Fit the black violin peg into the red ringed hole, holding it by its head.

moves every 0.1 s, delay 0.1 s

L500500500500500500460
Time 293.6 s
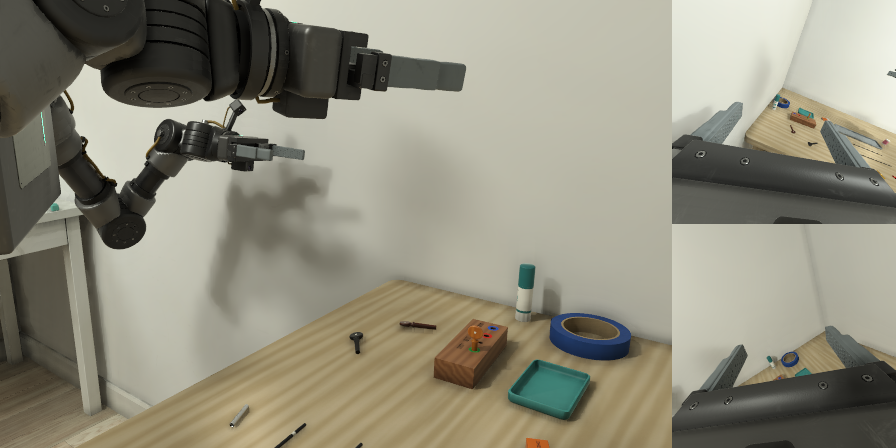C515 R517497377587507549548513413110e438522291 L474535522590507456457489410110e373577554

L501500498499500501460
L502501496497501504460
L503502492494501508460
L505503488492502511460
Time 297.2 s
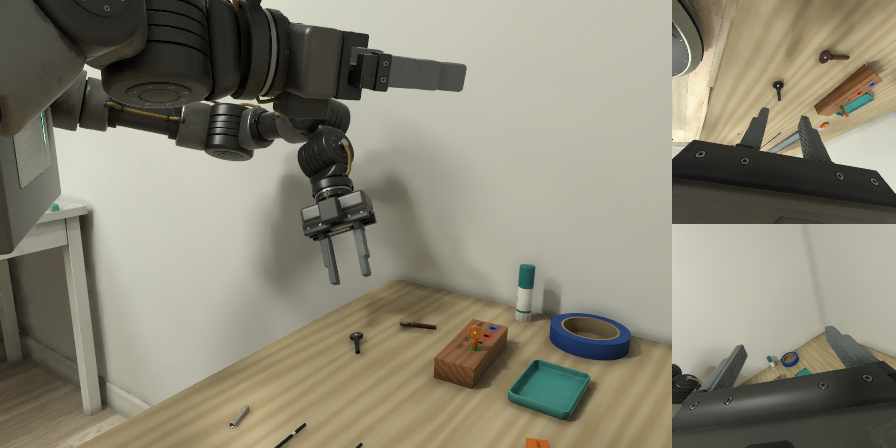C515 R517497377587507549548513413110e438522291 L504576455518583446593469482042e444525531

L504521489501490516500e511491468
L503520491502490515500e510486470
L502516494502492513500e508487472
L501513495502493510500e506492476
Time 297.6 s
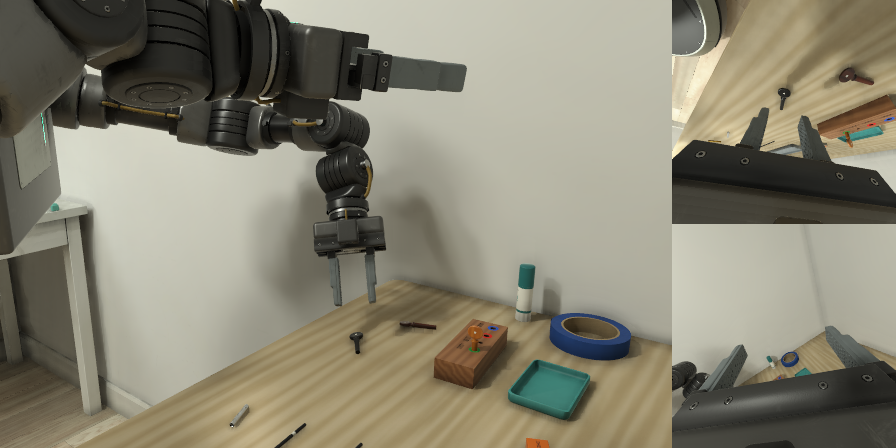C515 R517497377587507549548513413110e438522291 L506584451507586450599490496042e449521518

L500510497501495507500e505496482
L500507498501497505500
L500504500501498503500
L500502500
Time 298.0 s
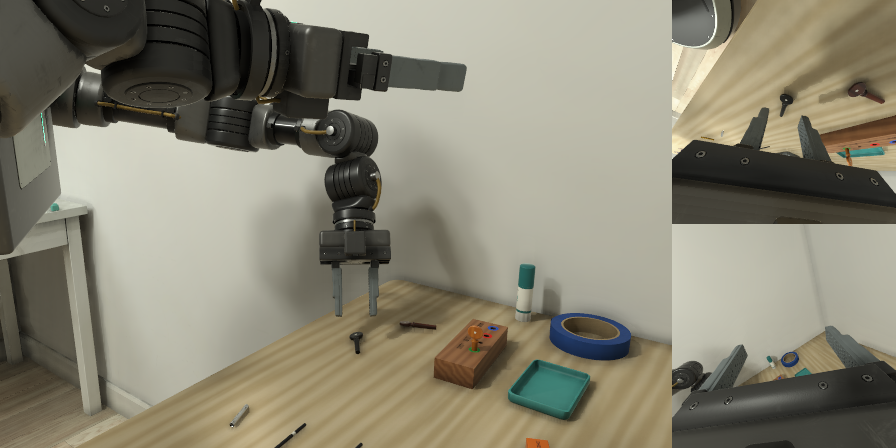C515 R517497377587507549548513413110e438522291 L506588450501587451600499501042e451519511

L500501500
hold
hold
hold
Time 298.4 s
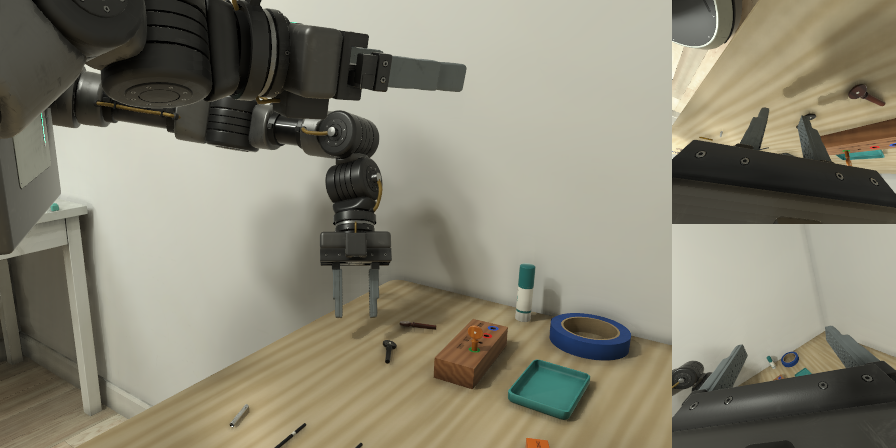C515 R517497377587507549548513413110e438522291 L506588450501587452600500502042e451519509

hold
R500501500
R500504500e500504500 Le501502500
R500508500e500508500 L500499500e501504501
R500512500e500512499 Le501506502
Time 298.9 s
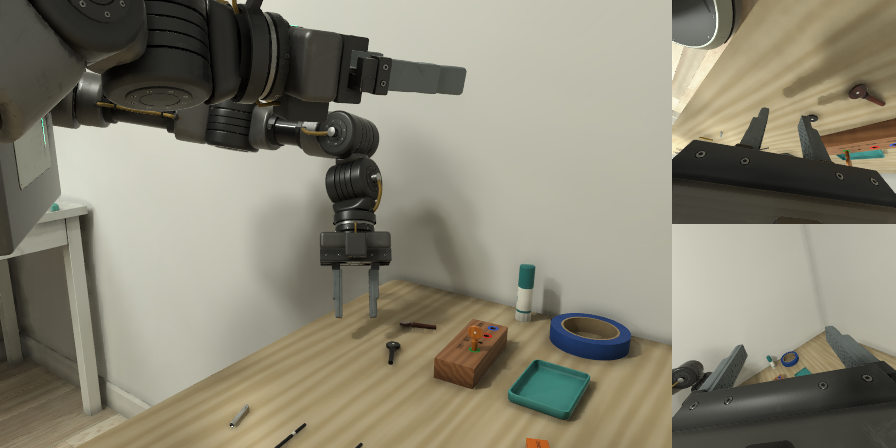C515 R517498377587507549548513413110e438523291 L506588450501588452600500502042e451519509

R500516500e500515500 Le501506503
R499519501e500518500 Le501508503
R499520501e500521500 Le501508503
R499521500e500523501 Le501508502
